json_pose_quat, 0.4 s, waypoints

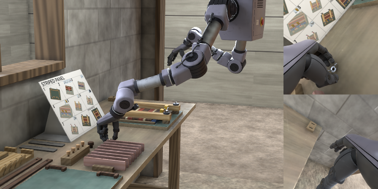R 480 -339 237, 0 0 -100, 100 0 0, 96, tips 15 -12 123, 26 105 124, 5 106 125, -16 106 122, -40 102 103. L 394 616 23, 0 0 -100, -98 21 0, 31, tips 15 -24 124, 23 -70 125, 5 -69 125, -11 -40 66, -27 -37 60. Base. Camera -565 2162 597, 45 -87 -20, -89 -46 1
{"right": {"position": [0.480, -0.339, 0.237], "rotation": [0.000, -0.707, -0.707, 0.000], "gripper": 0.096, "thumb": [0.015, -0.012, 0.123], "index": [0.026, 0.105, 0.124], "middle": [0.005, 0.106, 0.125], "ring": [-0.016, 0.106, 0.122], "little": [-0.040, 0.102, 0.103]}, "left": {"position": [0.394, 0.616, 0.023], "rotation": [0.002, 0.627, -0.779, -0.001], "gripper": 0.031, "thumb": [0.015, -0.024, 0.124], "index": [0.023, -0.070, 0.125], "middle": [0.005, -0.069, 0.125], "ring": [-0.011, -0.040, 0.066], "little": [-0.027, -0.037, 0.060]}, "base": [0.000, 0.000, 0.000]}

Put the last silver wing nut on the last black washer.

{"left": {"position": [0.398, 0.615, 0.015], "rotation": [-0.002, 0.680, -0.733, 0.000], "index": [0.023, -0.069, 0.125]}}
